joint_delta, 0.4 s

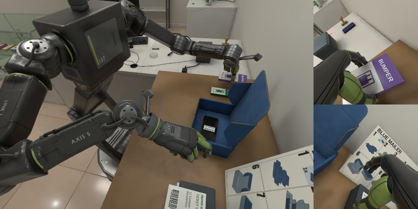R joints 64 60 -68 119 37 -56 49, 532 -201 179, 31 4 -95, 91 29 31, 73, tips 15 3 125, 24 91 126, 6 90 125, -10 40 66, -22 39 59. L joints 50 29 -37 69 5 -106 108, 585 396 67, 17 4 -98, 10 -99 -3, 72, tips 15 -4 125, 24 -91 125, 7 -91 125, -10 -41 57, -22 -41 52. Torso joints 425. Base. Camera 570 -425 609, -36 59 -72, 88 47 -6

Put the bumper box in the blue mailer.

R500499500499501500499501t500500500i500499500m499500500r500500500l500500500 L422588496749561472428486t502458493i499522499m499521497r499499499l500500499 B500500500
